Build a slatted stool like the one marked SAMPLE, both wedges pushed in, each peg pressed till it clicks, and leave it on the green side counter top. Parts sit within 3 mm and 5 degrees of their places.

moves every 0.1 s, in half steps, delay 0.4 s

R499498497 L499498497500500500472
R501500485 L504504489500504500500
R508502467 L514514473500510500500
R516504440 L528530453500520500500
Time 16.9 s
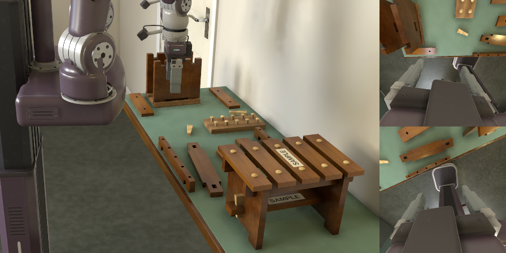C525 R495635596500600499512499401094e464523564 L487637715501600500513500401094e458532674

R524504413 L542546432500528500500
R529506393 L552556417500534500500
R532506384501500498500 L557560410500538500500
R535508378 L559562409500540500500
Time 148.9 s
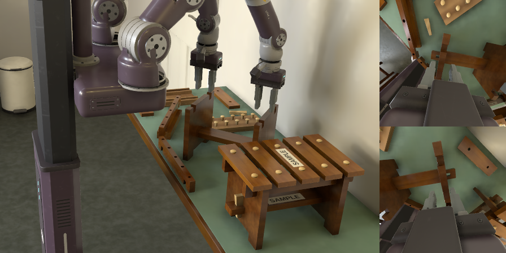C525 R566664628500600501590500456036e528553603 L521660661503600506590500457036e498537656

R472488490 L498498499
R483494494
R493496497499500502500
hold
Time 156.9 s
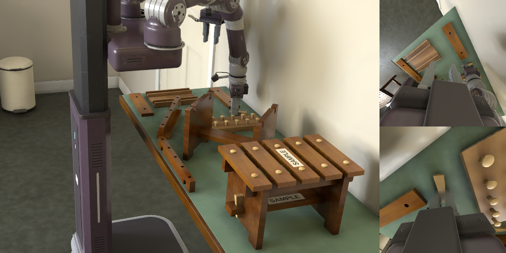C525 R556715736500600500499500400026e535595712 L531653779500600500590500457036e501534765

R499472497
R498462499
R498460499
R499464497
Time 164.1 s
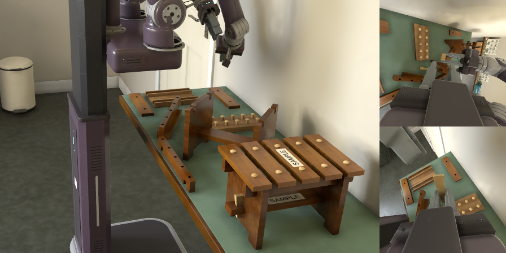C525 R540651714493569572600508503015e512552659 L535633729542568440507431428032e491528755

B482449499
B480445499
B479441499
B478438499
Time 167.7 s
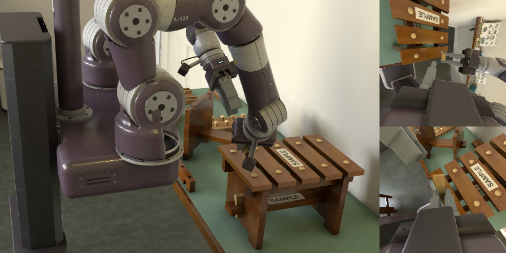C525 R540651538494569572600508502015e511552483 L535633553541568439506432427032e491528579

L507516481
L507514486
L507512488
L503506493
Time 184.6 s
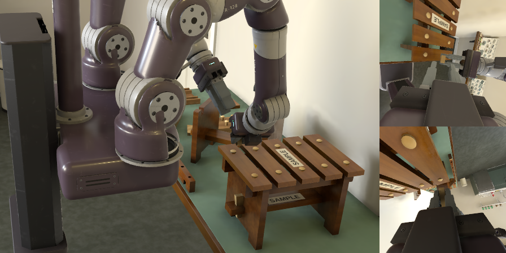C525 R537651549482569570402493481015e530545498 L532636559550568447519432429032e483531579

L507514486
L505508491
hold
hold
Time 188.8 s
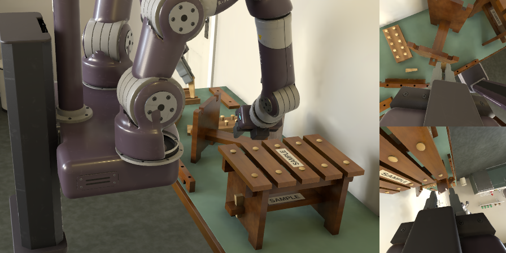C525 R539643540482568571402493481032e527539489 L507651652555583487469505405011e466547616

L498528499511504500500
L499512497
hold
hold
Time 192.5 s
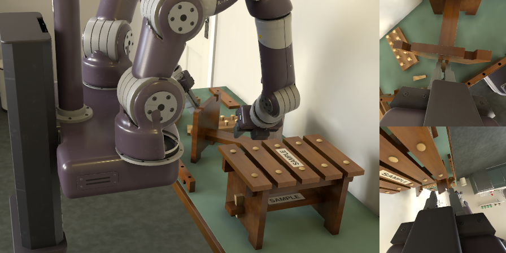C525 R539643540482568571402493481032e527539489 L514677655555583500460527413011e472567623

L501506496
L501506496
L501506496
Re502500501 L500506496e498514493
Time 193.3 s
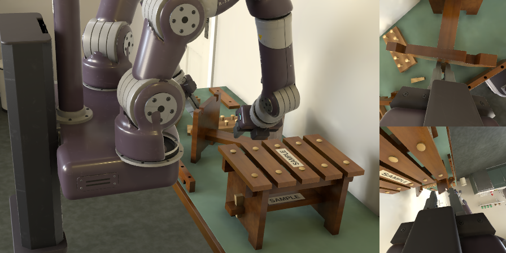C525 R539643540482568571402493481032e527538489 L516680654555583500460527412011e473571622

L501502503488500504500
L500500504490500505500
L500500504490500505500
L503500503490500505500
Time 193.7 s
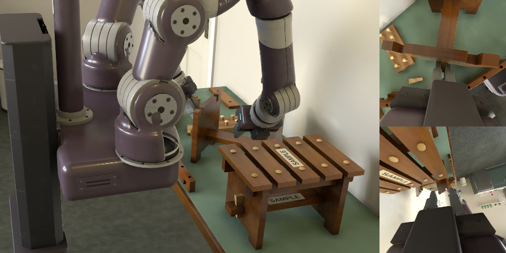C525 R539643540482568571402493481032e527538489 L517682654554584497460523411011e474573622

L501504503490500505500
L501504503490500505500
L501504503490498505500
L501504503492498504500
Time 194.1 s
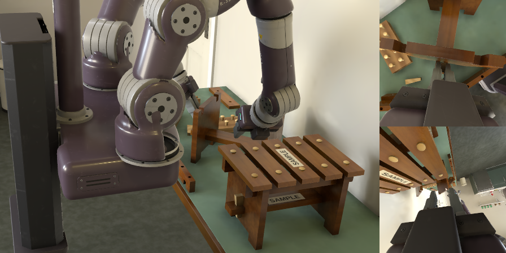C525 R539643540482568571402493481032e528538489 L517682655551585489459513410011e475575625

L502506501495500502500
L500506500
L501506498
L499506497
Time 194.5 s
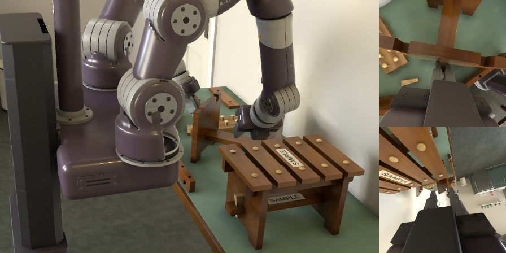C525 R539643540482568571402493481032e528538489 L518684656548586483459504409011e476578628

hold
hold
hold
L499496497500500500512
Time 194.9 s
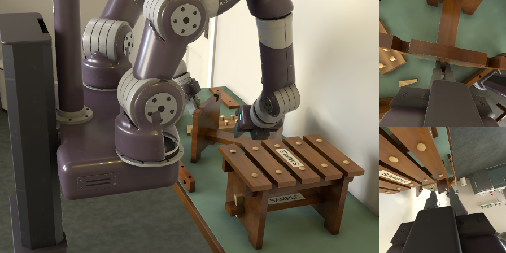C525 R539643540482568571402493481032e528538489 L518685656547586480459501409011e477580629

hold
L499498497
L499502497
L498508499
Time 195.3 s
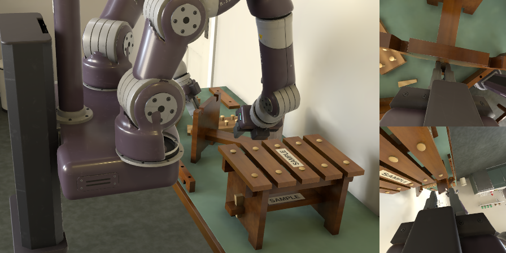C525 R539643540482568571402493481032e528538489 L518686656547586480459502409011e477581629

L500510500
L500508500
L499504497
hold
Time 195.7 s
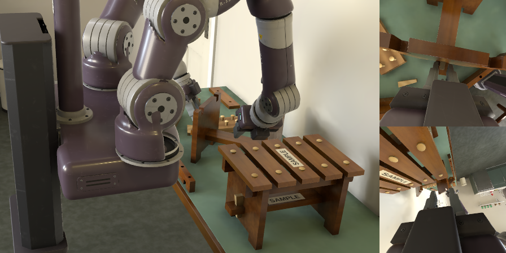C525 R539643540482568571402493481032e528538489 L518686656547586480459501409023e477581629

hold
L499498497
hold
hold
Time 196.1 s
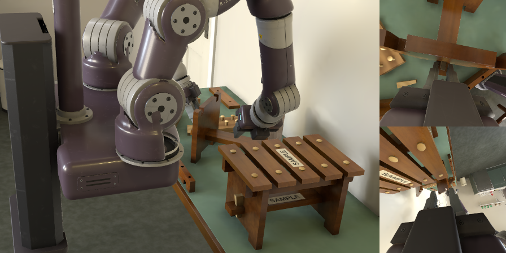C525 R539643540482568571402493481032e528538489 L518689657547586480459501409023e477583630

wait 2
L491484501
L486470503
L482456502
L480448501
L467456492
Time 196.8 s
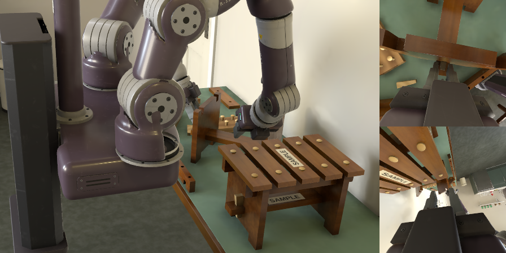C525 R539643540482568571402493481032e528538489 L518688657547586480459501409023e477583630

L452472484
L455486483
L464494487
L482498491
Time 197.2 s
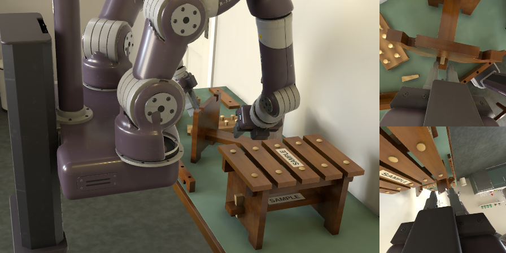C525 R539643540482568571402493481032e528538489 L514679658547586481459502409023e474576629

hold
hold
L499498497
hold
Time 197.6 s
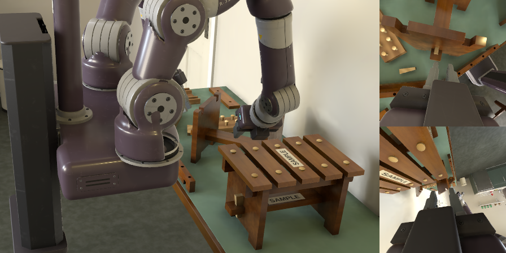C525 R539643540482568571402493481032e528538489 L505677655547586481459502409023e469571628

B501507500
B504519500
B507533501
B509544501
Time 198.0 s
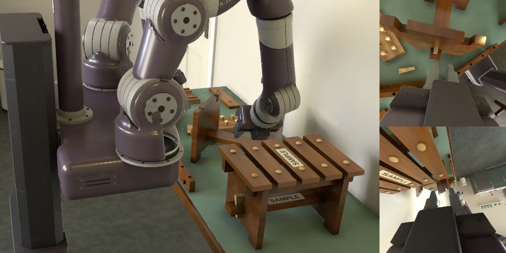C525 R539643540482568571402493481032e528538489 L505677655547586480459501409023e469571628

B511552501
B512556501
L499498497 B511556501
B511554501
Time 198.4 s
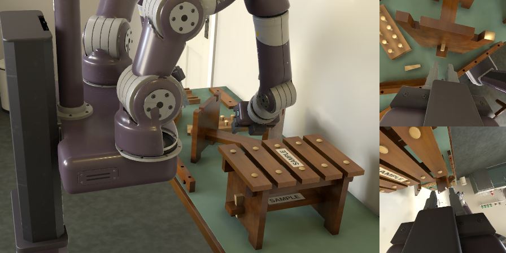C525 R538643548481568571402493481032e527538497 L504676664547586481459502409023e468571635

B510547501
B507537501
B505525501
B502511500
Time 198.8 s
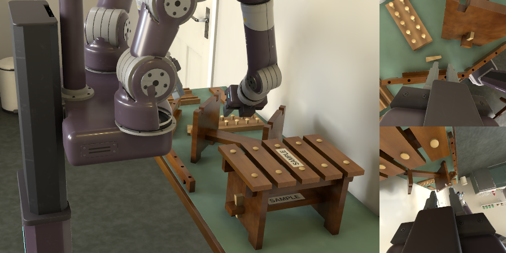C525 R534643575481568570402493481032e524538521 L500678689547586480459501409023e464571659

hold
hold
hold
hold
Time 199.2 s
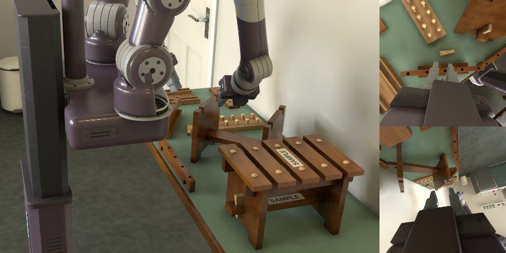C525 R532643589481569570402493480032e521538537 L497678704547586480460501409023e461570675

hold
hold
hold
hold
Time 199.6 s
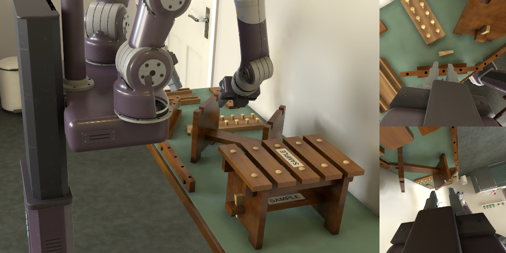C525 R532643587481568571402493480032e521538538 L498677702547586481459502409023e461570676

L503504493506508502511
L506512489511516504500
L510520485517526506500
L514526480522536508500
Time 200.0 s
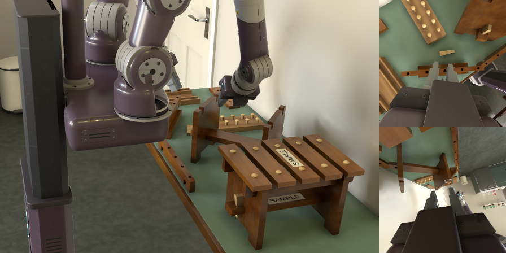C525 R532643588481568571402493480032e521538538 L498677703547586481460501409023e461571676

L516534474526544510500
L519536471527548512500
L519536471527550514500
L519536473526552516500
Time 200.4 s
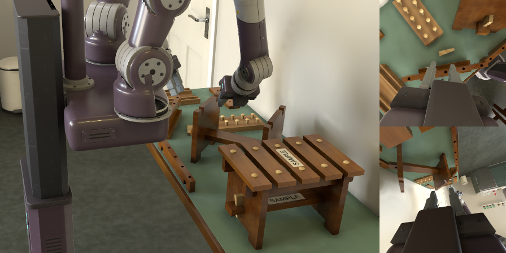C525 R532643588481568570402493480032e521538538 L500681701541590482446508416034e464571675

L518536475524552515500
L521536472520552516500
L521534473517552517500
L518532475515550516500
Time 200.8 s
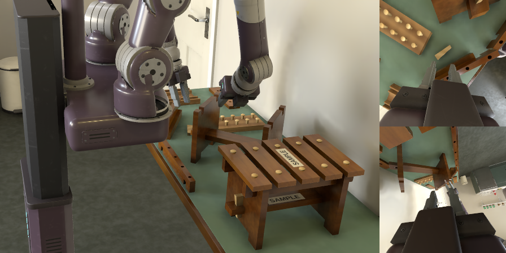C525 R532643588481568571402493480032e521538538 L504689695526596488419515443034e473574671

L515528478512542515500
L513522481508534512500
L509514486507526509500
L506508489504516506500
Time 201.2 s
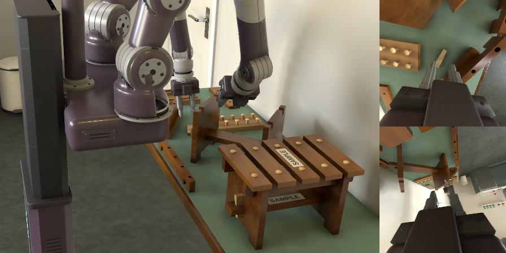C525 R532643588481568571402493480032e521538538 L508698690511599495402510481034e483578667

L502504494501508503500
L499500497
hold
hold
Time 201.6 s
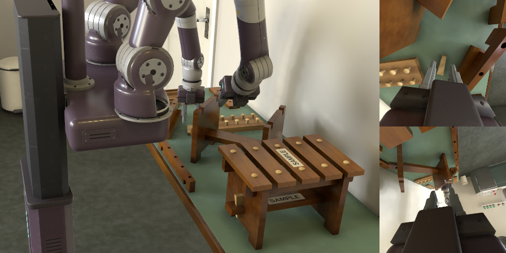C525 R532643588481568571402493480032e521538538 L511702687501600500400501505034e491582664

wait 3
L499498497
hold
L499500497
L496512499502498501500
L495524502
L495532502
L497532501
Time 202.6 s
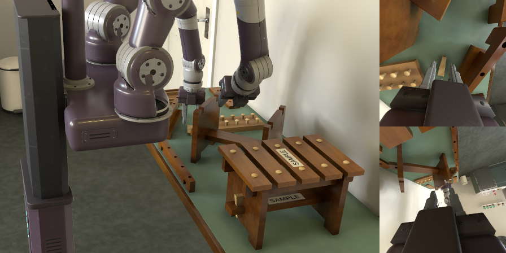C525 R532643588481568571402493480032e521538538 L511703686501600500400501507034e492583663

L499526497
L499518497500498500500
L499510497
L498506499
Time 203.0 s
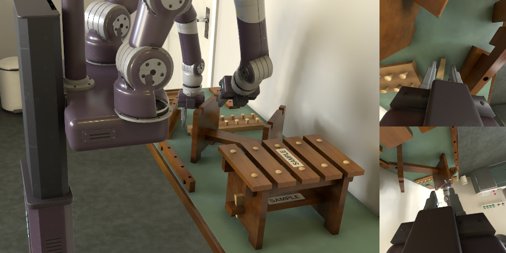C525 R532643588481568571402493480032e521538538 L511708687500600500400500506034e492587664

L498504499
hold
hold
L501496498500500500466
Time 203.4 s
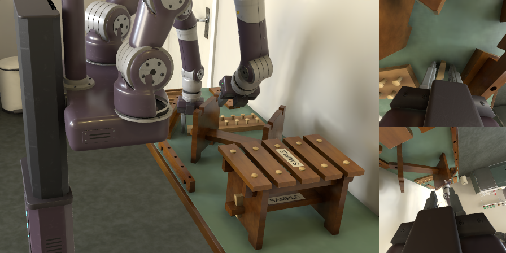C525 R532643588481568571402493480032e521538538 L511713687500600500400500505034e492592665

hold
L499498497
hold
L499496497
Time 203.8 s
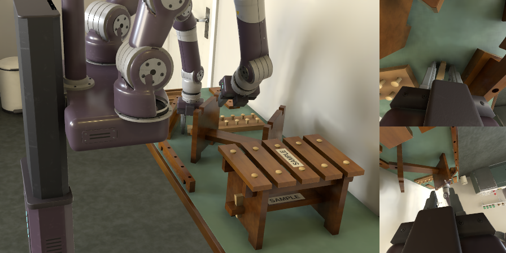C525 R532643588481568571402493480032e521538538 L510714687500600500400500505034e492593665

L499486497
L499476497
L498466499
L498460499
L499464497
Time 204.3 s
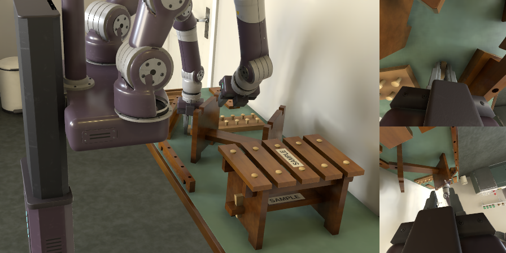C525 R532643588481568571402493480032e521538538 L511713687500600500400500505015e492592665

L499472497
L501484498
L499494497
hold
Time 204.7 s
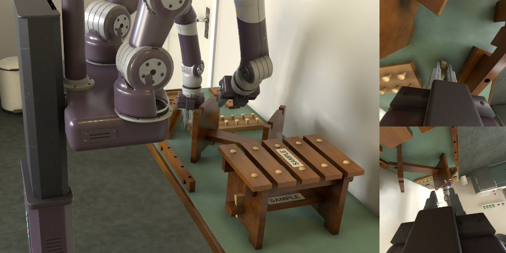C525 R532643588481568571402493480032e521538538 L510707687500600500400500505015e492586664

hold
R498496495498508506500 L501486492498492499500
R499494491497518514500 L504470484496480499500
R499490485494528523500 L505452474493466495500
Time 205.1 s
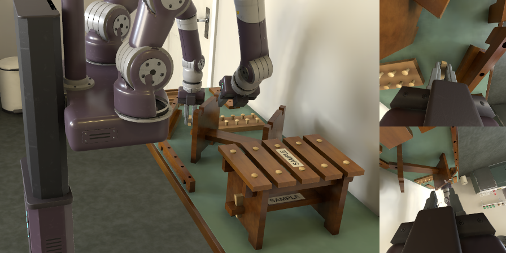C525 R532643588481568571402493480032e521538538 L511704687500600500400500505015e491583664

R499488478493536531500 L507440464489454494500
R498486476492544538500 L509428459484444496500
R498486476492548540500 L510422457482440497500
R500486477492548540500 L510420457480440497500
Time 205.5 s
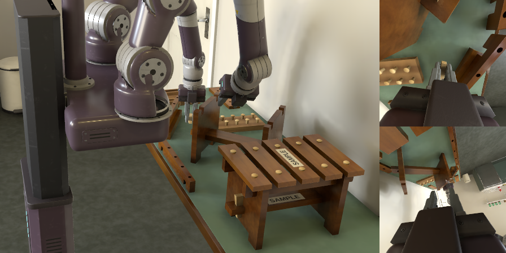C525 R532642587483568571402486489032e521538538 L511700685501600498400501495015e491580663

R498486476493548542500 L510422455479440499500
R498486476494548540500 L512422455478440501500
R498486478494546538500 L512420455478440502500
R499488480496540535500 L511422453475440504500
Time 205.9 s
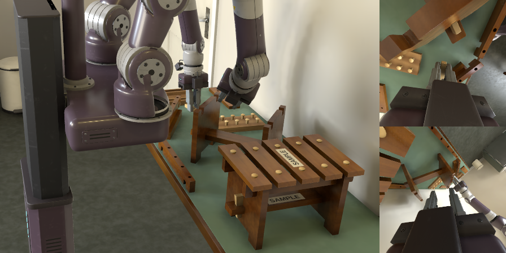C525 R532640583487568572411460523032e519535534 L513684676507599489411502455015e489567659

R500490483498532529500 L512426451474442505500
R499492487499524521500 L513436447474442507500
R499494491499516515500 L513444441472442507500
L514454433471444509500
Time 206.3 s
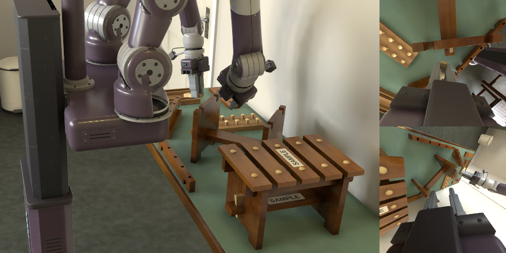C525 R532637578492568573440439551032e517531531 L516668667514597479439492421015e485554654

L518462430471444510500
L520474424470444512500
L520482418469446514500
L519488413469448514500
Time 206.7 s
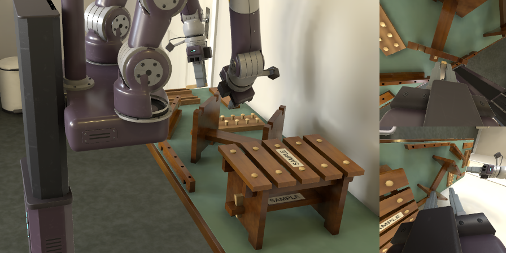C525 R532635576494568573459432560032e517530529 L519655656521593469477474406015e481544647

L520492411468448516500
L518496411466448517500
L520496411466448517500
L522494412465450519500
